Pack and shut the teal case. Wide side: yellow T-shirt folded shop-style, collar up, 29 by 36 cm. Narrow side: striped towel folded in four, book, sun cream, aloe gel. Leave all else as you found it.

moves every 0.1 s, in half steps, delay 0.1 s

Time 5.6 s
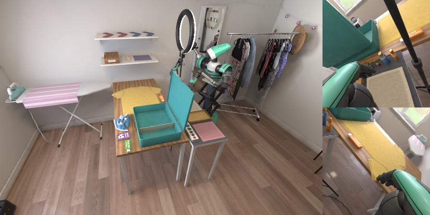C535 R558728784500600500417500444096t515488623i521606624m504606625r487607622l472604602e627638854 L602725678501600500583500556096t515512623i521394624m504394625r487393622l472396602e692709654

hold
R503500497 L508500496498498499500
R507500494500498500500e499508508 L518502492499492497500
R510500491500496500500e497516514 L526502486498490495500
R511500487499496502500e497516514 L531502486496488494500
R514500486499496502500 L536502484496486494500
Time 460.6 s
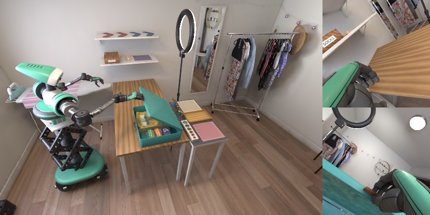C535 R459691546573565522562424519002t516547623i521564625m504565625r487564622l472564609e369674456 L322714663520595523439531427044t515483624i521424625m504423625r487423621l473421609e219710638

R467558490501502492500
R469560491503502493500
R474562490503500493500
R476562491501500492500
R478564492501502492500
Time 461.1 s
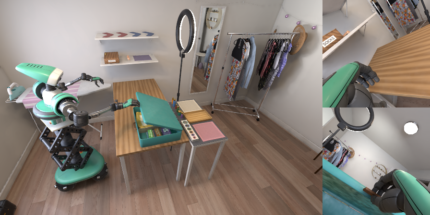C535 R450706543578558524555418517003t516547623i521564625m504565625r487564622l472564609e366672453 L322713663520595523439531427044t515483624i521424625m504423625r487423621l473421609e219710638

R479566492501502492500
R483568494501502492500t502514494m500501500
R487568495501502492500m500499499
R489566494501502492500
R493564495502502494500
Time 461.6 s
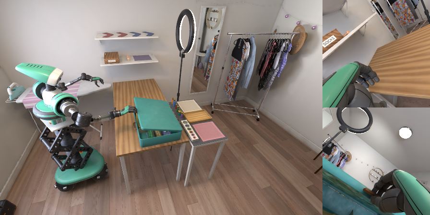C535 R443723542583550525548413514003t516546624i521563624m504565624r487564622l472564609e369676456 L322713663520595523439531427044t515483624i521424625m504423625r487423621l473421609e219710638

R497556497502502494500
R499548497500502494500t502516493i500496499
R503538499
R504528500499502497500
R507516498
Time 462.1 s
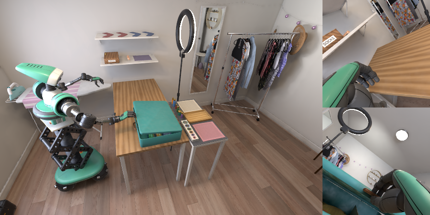C535 R440736541585545526543411513003t516546624i521562624m504564624r487563622l472564609e372683460 L322713663520595523439531427044t515483624i521424625m504423625r487423621l473421609e219710638

Rm500501501
hold
hold
R506504500
R504510500501502498500
R502518501
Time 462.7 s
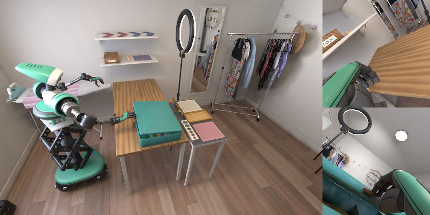C535 R440738541586544526542410513003t516546624i521563624m504564624r487563622l472564609e373685461 L322713663520595523439531427044t515483624i521424625m504423625r487423621l473421609e219710638

R500524500499500497500
R501526498500500496500
R501528498501502496500
R500526500501502496500
R500526500500500496500t502517492
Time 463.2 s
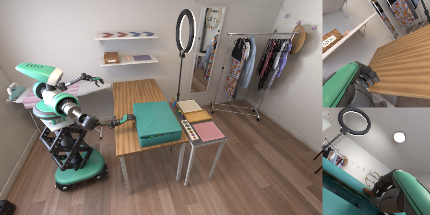C535 R439745540587541526539409511003t516546624i521563624m504565624r487564622l472564609e374689464 L322714664520595523439531427044t515483624i521424625m504423625r487423621l473421609e219710638

R503522499
R503522499501502498500
R504518500
R504518500
R504516500499500502500t501514494i499493499m500498500r500497499
